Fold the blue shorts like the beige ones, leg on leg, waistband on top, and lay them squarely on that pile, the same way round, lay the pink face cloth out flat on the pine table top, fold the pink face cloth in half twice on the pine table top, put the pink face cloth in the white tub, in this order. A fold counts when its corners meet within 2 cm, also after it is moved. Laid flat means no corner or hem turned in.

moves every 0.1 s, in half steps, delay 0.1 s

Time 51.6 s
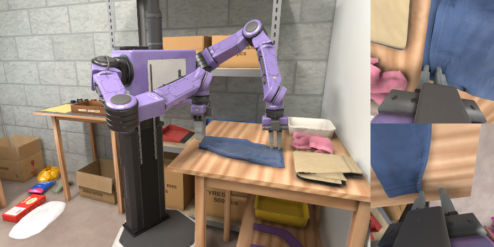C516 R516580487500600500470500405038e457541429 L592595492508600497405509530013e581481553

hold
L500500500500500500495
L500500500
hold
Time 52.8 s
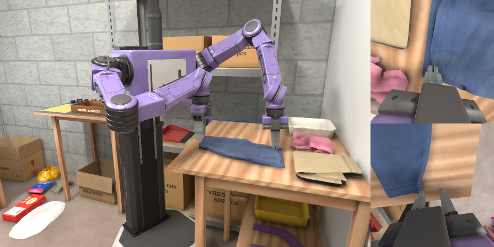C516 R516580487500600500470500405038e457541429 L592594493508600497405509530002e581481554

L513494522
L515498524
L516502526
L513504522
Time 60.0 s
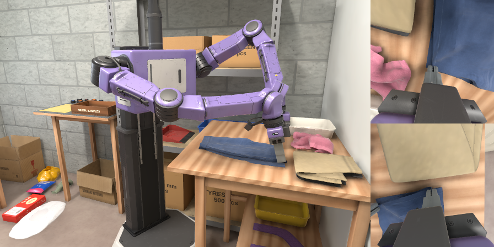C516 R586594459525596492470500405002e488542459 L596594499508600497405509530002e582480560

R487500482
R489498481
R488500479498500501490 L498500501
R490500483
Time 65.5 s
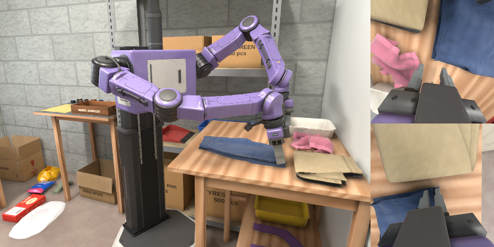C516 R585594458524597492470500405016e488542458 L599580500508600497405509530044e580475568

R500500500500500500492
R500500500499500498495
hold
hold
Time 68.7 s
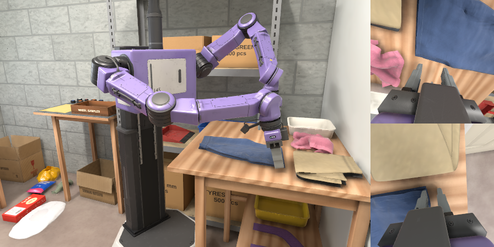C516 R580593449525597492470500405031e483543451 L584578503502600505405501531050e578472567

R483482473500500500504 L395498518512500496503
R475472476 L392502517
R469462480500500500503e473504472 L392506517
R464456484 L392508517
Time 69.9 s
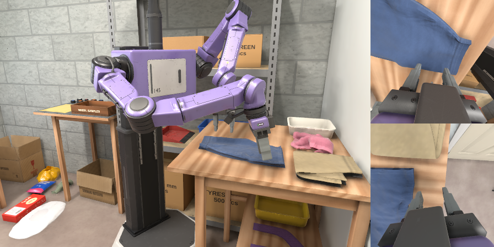C516 R565581442525596492492494400055e470545439 L541581509504599512405500531056e561461550

R450490501486448505504e459508477 L441512510
R448492503487448506500e458508478 L445514509
R446492504487448506504e458506478 L450514509
R443494503486448505500e455506478 L454516508
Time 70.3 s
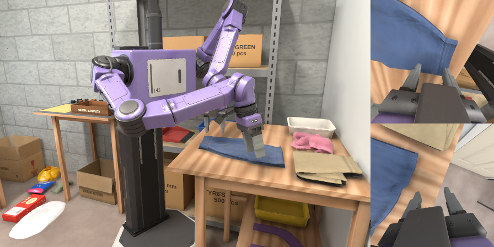C516 R557580442525596492520487403063e463546435 L532583511504599511405500531056e556459545

R445494505486448505504e453506479 L459516507
R446496506486452505500e453506482 L463516507
R449496507489454505500e457506484 L469514505500500500503
R454498508491462504500e462504488 L478512503
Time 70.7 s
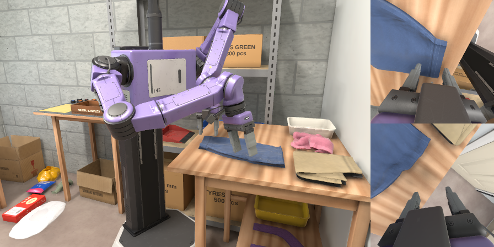C516 R548579443525596492546481413067e456547431 L526586512504599511405500531056e551459540

R460500506491466504503e466504490 L485512503
R469500505492476503500e474502491 L491508501
R478500503495482503500e481502494 L494506502
R487500502
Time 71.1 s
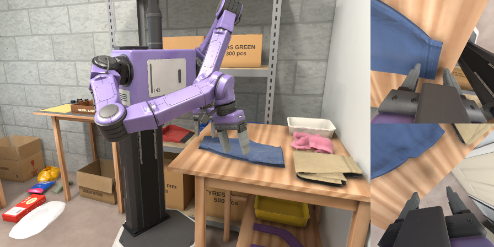C516 R542579444525596491561478424070e450548429 L523588512504599511405500531059e548460537

L498502501
R497500500500498500500
hold
hold
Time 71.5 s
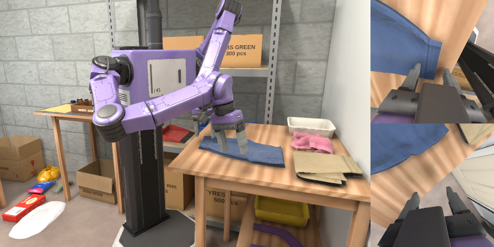C516 R541579444524597492564478426070e449548429 L523588512504599511405500531059e548460537

hold
L500504500
L500508500499500498497
L500516500499500496500
L502522499498500494500
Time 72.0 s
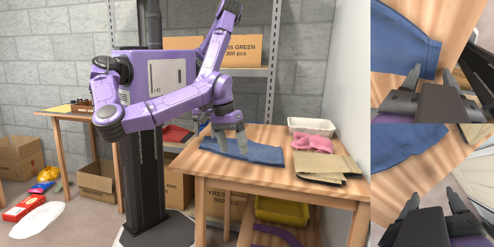C516 R541579444525597492564478426070e449548429 L523588512504599511405500531056e548460536

L502528499496500491500
L502532499496500491500
L500532500496500491500
L500530500496500491497
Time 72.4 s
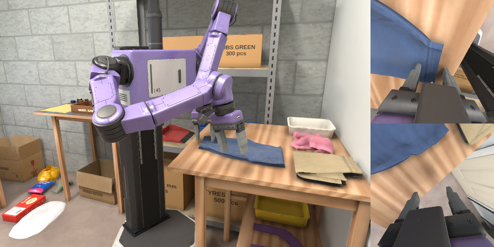C516 R541579444525597492564478426070e449548429 L523592512508599510405505531056e541461531

L500524500497500492497e458510471
L500518500498500494500e475510478
Le491508487
hold
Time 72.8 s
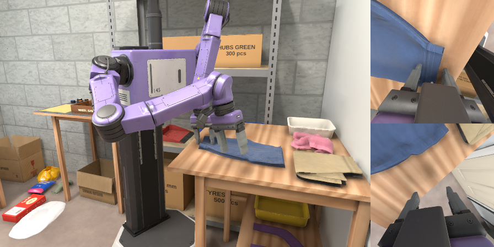C516 R541579444525597492564478426070e449548429 L523596512513599509405510531053e534462527

hold
R500500500
hold
hold
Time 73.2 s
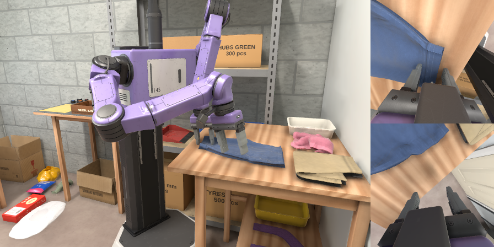C516 R541579444525597492564478426070e449548429 L523596512513599508405510531053e534462526

L500506500501500502500
L500508500503500505500
L498508501502500506500
L500506500
L502506499501500502500
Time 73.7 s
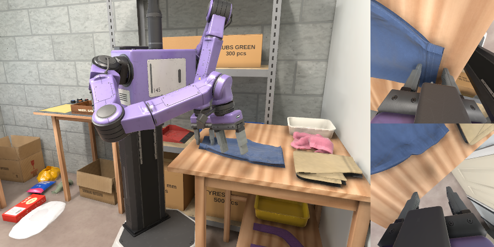C516 R541579444525597492564478426070e449548429 L523597512511599509405507531053e537463527

L505504497500500500495
L509504496
L512504496500500500488
L512504496500500497500
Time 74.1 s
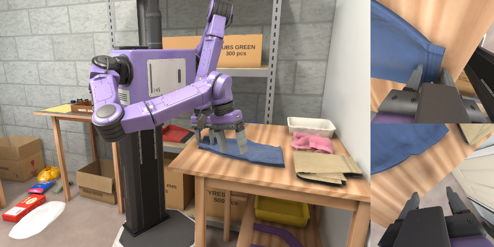C516 R541578444525597492564477426070e449548429 L523597512510599509405507531047e537463527

L510506498500500497493
L512506496499500496500
L512506496499500496492
L512504496498500494500
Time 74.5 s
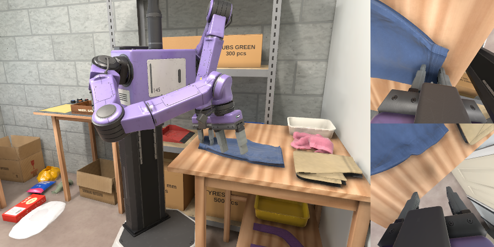C516 R541578444525597492564477426070e449548429 L525596511512599508405509531033e537463527

L510504498499500496494
L509504499
hold
hold
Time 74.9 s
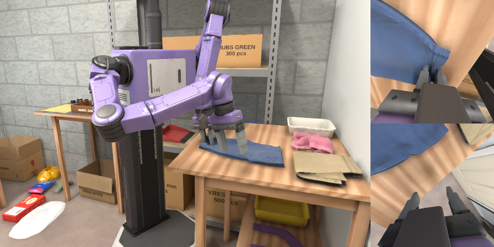C516 R541579444525597492564478426070e449548429 L526596511515599507406512531021e534462527

hold
L503506500
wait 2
L507504500500500497493e500504497
L510502498499500496490e503504498
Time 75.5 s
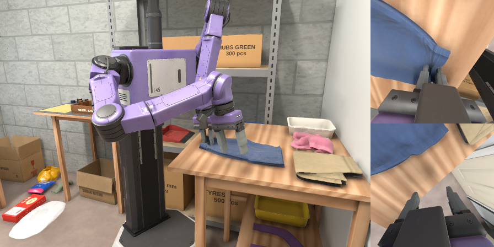C516 R541578444525597492564477426070e449548429 L526596511515599507406512531017e534462527

L510504498499500496493e505504497
L509504499500500497494e505504497
hold
hold
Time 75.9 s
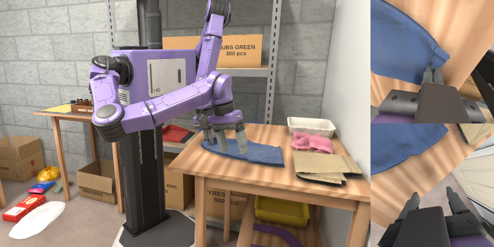C516 R541578444525597492564477426070e449548429 L528596510517598507406514531006e535462527

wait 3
L504500499
L504494499499500498500
L507480500499500496500
L507468500499500496490
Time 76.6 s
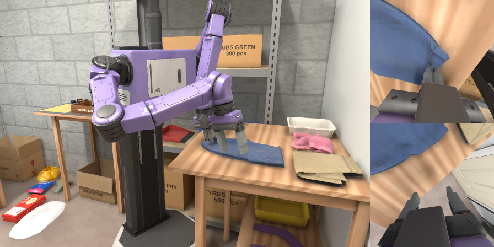C516 R541579444525597492564478426070e449548429 L528596510517598507406514531006e536462527

L507456500499500496500
L509450499
L510448498500500500500
L512448496501500502500
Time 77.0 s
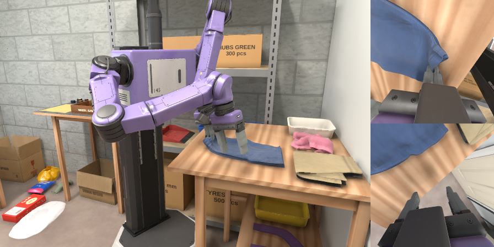C516 R541579444525597492564478426070e449548429 L529590510519598506406516531004e537458533

L515450494502500503500
L518454495502500503500
L517464496
L512474496501500502500
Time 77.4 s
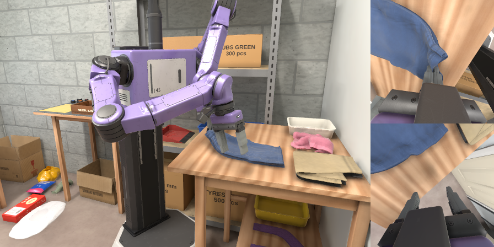C516 R541579444525597492564478426070e449548429 L531582509518598507406515531004e544455541

L508484497
hold
hold
hold
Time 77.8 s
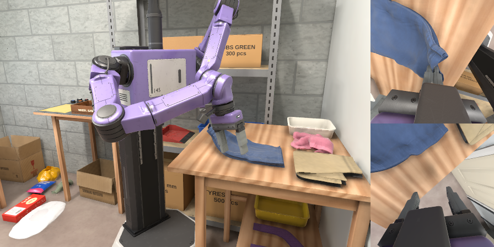C516 R541579444525597492564478426070e449548429 L533579509517598507406514531004e547455545

hold
L504494499
L508486497500500503500
L518472495e534500535
L526460492501500504500e542502546
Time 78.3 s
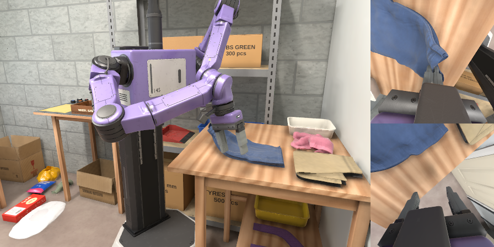C516 R541579444525597492564478426070e449548429 L534577508517598507406514531004e547455546

L538450488502500503500
L547446484503500505500
L553446482503500505500
L557450480503500508500
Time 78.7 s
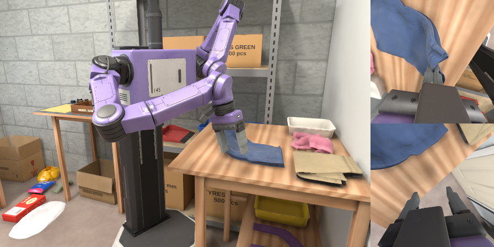C516 R541579444525597492564478426070e449548429 L539570506514599508406511531004e554455554

L561456479503500508500
L565460478504500509500
L570464475504500512500
L573468475505500514500
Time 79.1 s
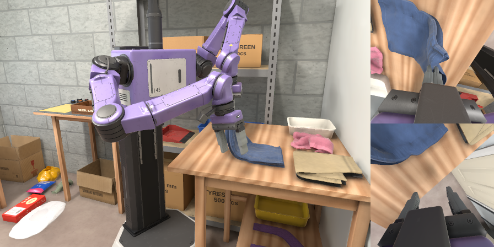C516 R541579444525597492564478426070e449548429 L549563503509599510405506531004e560457561

L576474473505500514500e546532517
L578480475505500514500
L576486473505500514500
L575492474505500514500
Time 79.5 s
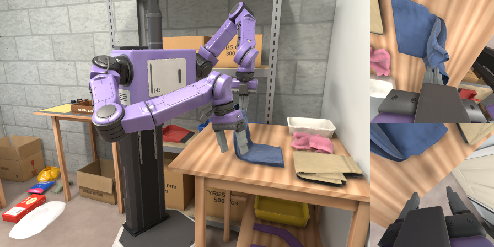C516 R541579444525597492564478426070e449548429 L561559499502599512405498531004e567461564

L575500474506500515500
L573508475507500517500
L573516475505500518500
L572520476505500518500
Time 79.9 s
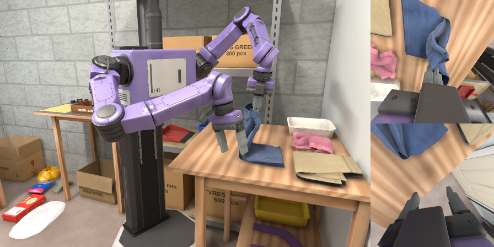C516 R541579444525597492564478426070e449548429 L572559495493599515406488531004e572467563

L567524477505500518500
L559524480506500515500
L545522483504500512500
L531518488503500508500
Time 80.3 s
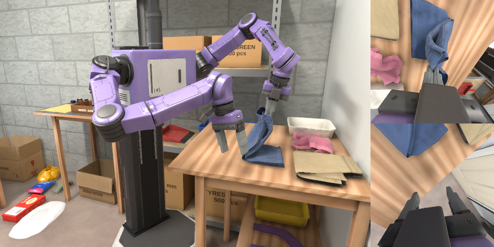C516 R541579444525597492564478426070e449548429 L583563492483597519407478531004e578475556

L517512493e511522492
Le508514497
L504502499
hold
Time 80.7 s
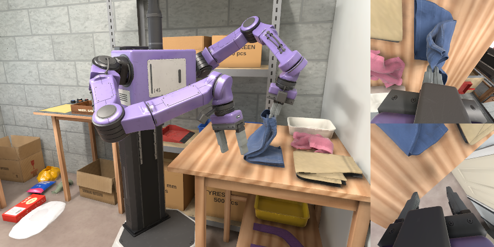C516 R541579444525597492564478426070e449548429 L586565491481596519408476530004e579477555

hold
hold
L504502499500500503500
L512508496501500504500
L521516492503500508500
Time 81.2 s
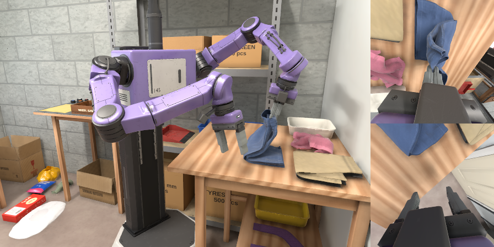C516 R541579444525597492564478426070e449548429 L586565491481596519408476530004e579478555

L532526490504500509500
L538534485504500512500
L541540486504500512500
L540546487505500514500
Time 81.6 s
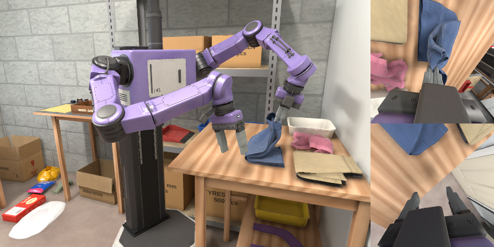C516 R541579444525597492564478426070e449548429 L592569489475594521410469530004e581484550

L538548488505500514500
L534550489505500514500
L529552489504500512500
L526556492504500512500
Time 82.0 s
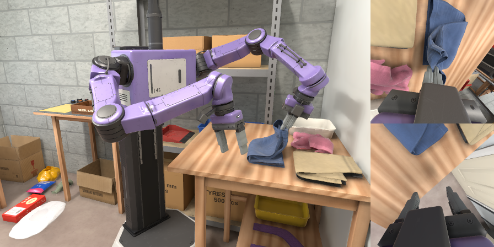C516 R541579444525597492564478426070e449548429 L597576487468592523412462529004e583491545

L521558492502500510500
L517558493501500509500
L514556495503500508500
L509546496502500506500
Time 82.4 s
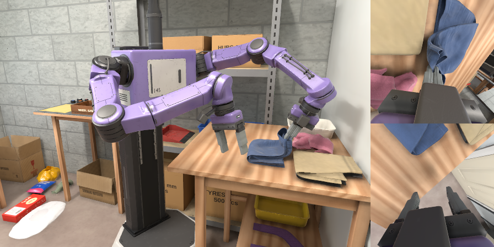C516 R541579444525597492564478426070e449548429 L600585486463590525414457528004e583500540

L506534498
L503520498
hold
L500504500
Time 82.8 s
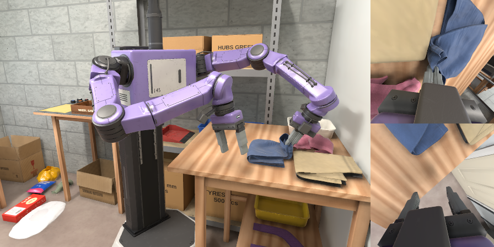C516 R541579444525597492564478426070e449548429 L601590485461589526415455528004e583506537

hold
hold
L504500499499500496511
L508500497496500491522
L512498496494500485500
